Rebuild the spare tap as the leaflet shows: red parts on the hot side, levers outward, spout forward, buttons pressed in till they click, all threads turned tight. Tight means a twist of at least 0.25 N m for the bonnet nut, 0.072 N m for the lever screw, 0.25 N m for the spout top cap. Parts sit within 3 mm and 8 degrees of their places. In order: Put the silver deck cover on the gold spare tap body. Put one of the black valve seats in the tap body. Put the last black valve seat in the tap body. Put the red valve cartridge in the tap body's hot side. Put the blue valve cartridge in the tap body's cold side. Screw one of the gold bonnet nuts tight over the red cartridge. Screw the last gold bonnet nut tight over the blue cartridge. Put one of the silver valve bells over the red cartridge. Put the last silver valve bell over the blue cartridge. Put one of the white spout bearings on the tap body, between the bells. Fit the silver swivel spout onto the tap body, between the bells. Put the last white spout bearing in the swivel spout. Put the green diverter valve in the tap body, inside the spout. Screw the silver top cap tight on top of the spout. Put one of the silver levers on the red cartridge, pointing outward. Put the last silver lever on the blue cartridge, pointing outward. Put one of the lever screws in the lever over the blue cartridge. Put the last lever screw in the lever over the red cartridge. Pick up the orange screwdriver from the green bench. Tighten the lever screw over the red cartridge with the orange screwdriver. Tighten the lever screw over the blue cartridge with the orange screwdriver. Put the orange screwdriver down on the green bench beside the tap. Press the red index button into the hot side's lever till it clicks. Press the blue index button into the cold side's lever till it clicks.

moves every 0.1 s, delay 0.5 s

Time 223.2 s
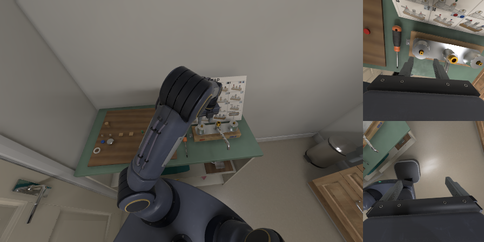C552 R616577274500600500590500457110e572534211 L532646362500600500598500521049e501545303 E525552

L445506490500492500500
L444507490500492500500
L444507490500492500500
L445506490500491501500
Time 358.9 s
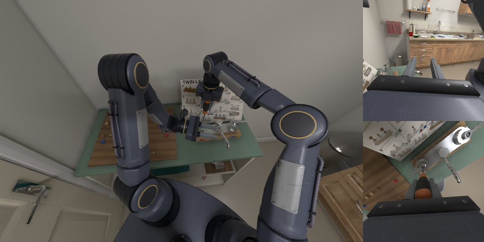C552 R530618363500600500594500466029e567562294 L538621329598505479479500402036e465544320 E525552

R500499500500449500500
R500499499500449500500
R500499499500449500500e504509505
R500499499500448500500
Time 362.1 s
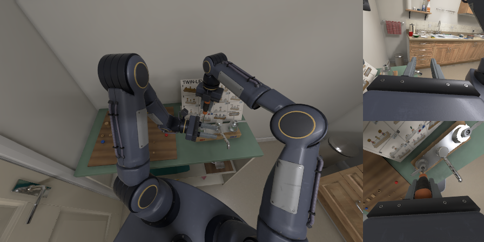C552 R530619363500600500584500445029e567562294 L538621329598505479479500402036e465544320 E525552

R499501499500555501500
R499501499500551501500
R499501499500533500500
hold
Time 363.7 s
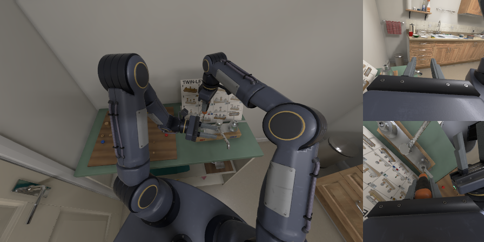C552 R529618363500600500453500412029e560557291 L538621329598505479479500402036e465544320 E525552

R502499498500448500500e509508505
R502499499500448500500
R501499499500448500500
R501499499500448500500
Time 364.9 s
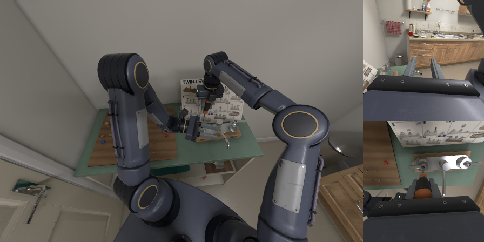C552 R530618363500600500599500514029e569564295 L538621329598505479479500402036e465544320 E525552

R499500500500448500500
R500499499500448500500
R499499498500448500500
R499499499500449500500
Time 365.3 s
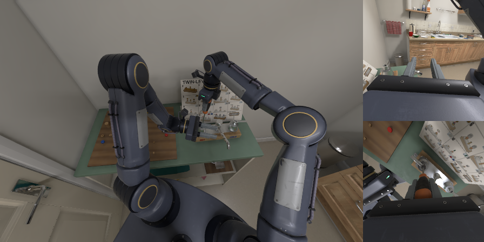C552 R530618363500600500561500579029e571567297 L538621329598505479479500402036e465544320 E525552

R499500499500451501500e503509504
R500502499500463501500
R500504498500479500500
R500503498501509500500
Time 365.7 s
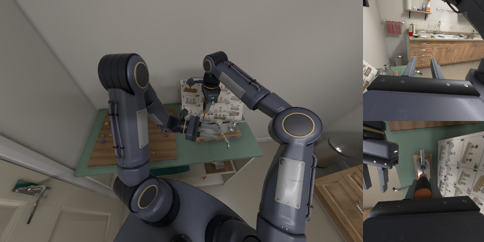C552 R530618364500600500489500599029e572570298 L538621329598505479479500402036e465544320 E525552

R500501498501539500500
R501501499500553501500e499497499
R501501499500555501500
R501501498500554500500
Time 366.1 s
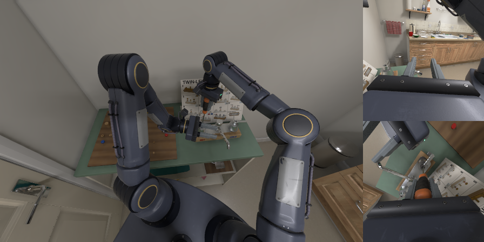C552 R530618364500600499426500567029e573572300 L538621329598505479479500402036e465544320 E525552

R500501498500554500500
R500501498500555500500e498496498
R500501497500556500500
R500501497500555500500
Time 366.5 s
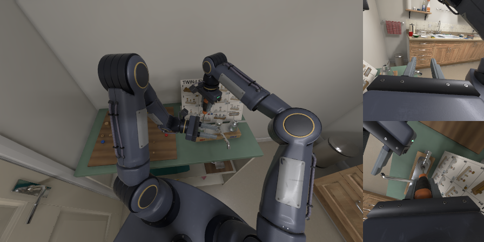C552 R530619364500600500454500589029e573571299 L538621329598505479479500402036e465544320 E525552

R500501497500555500500
R500501497500555500500e497497498
R500501497500555500500
R500501498500556501500
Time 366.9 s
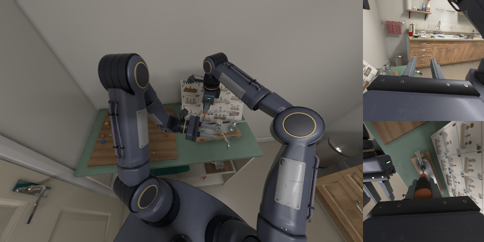C552 R530619364500600500532500595029e571568298 L538621329598505479479500402036e465544320 E525552

R499501498500554501500
R498501498500555500500
R498501498500555500500
R499501498500555500500e495497498
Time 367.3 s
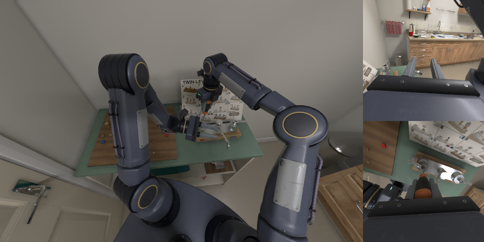C552 R530619363501600500591499542029e570565296 L538621329598505479479500402036e465544320 E525552

R499501498500556501500
R499501499500555501500
R498501499500555500500
R498501499500555500500
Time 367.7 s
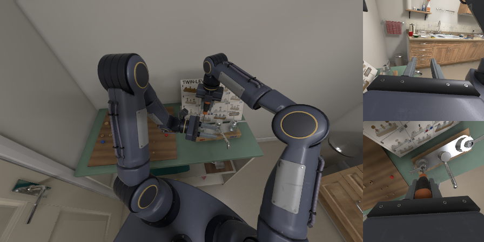C552 R530619363500600500593500463029e567562294 L538621329598505479479500402036e465544320 E525552

R499501499500555500500
R499501499500556501500e495498499
R499501499500551501500
R500501499500533501500
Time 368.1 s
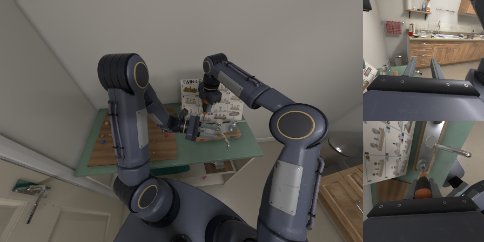C552 R530619363500600500537500407029e565560293 L538621329598505479479500402036e465544320 E525552

hold
hold
hold
R499498498500495500500
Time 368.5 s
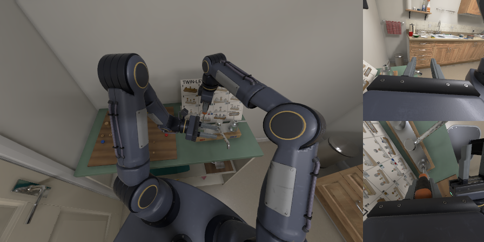C552 R529619363501600500459500409029e561558292 L538621329598505479479500402036e465544320 E525552

R499496498500487500500
R500495498500471501500
R501496498500456501500
R501499498500450500500
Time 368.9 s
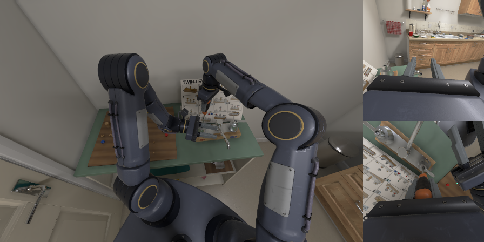C552 R529619363500600500435500424029e560557291 L538621329598505479479500402036e465544320 E525552

R501500498500449500500e509507505
R501499498500449500500
R502499498500450500500
R501499497500448500500
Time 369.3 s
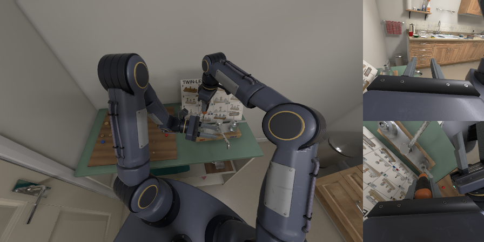C552 R529618363500600500453500412029e560557291 L538621329598505479479500402036e465544320 E525552

R501499498500448500500
R501499499500449500500e507508506
R501499499500449500500
R502499499500449500500
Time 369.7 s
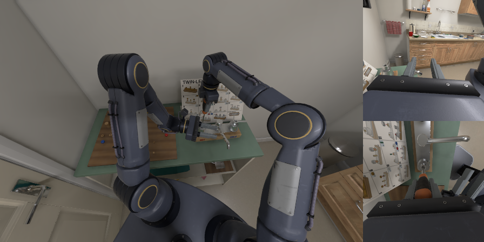C552 R529618363500600500517500401029e564559292 L538621329598505479479500402036e465544320 E525552

R501499499500449500500
R501499499500449500500
R500499499500449500500e505509506
R500499499500449500500
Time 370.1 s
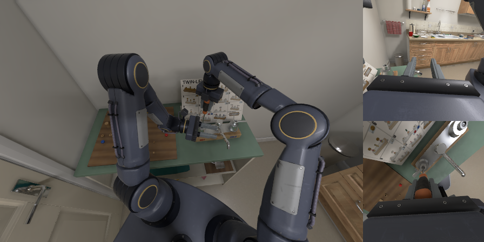C552 R530618363500600500586500449029e567561294 L538621329598505479479500402036e465544320 E525552

R501500500500449500500
R501499500500448500500
R500499499500448500500
R499499499500449500500e503509505
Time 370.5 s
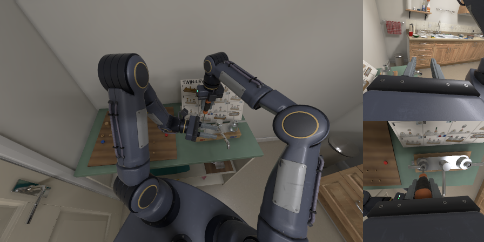C552 R530618363500600500597500523029e569564295 L538621329598505479479500402036e465544320 E525552

R500499499500449500500
R500499500500449500500
R499499499501449500500
R499499499501448500500
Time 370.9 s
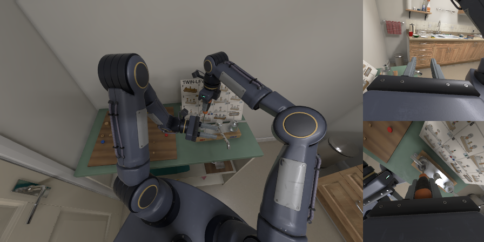C552 R530618363500600500554500584029e571567297 L538621329598505479479500402036e465544320 E525552

R499499499500451500500e502509504
R500502499500461500500
R500505498500479500500
R501504498500510500500
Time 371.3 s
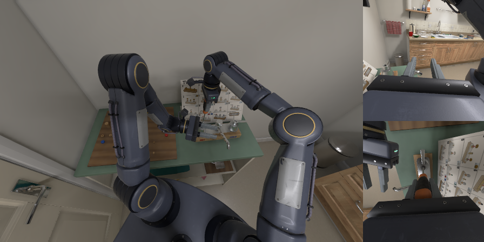C552 R530618364500600499480501598029e572570298 L538621329598505479479500402036e465544320 E525552

R500502499500538500500
R501501499500552501500
R501501498500555500500e499496498
R500501498500556500500
